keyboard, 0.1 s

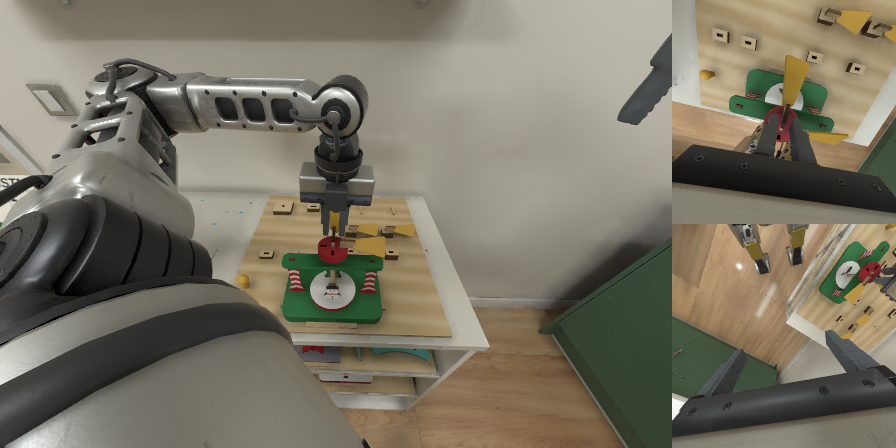R 232 35 110, 0 100 0, -69 0 72, 110. L -4 286 307, -5 100 1, 100 5 -2, 18. Base. Head 46 42. Camera 498, 0 67 74, 100 0 0

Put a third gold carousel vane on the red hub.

L> d4 r2 w8 e3
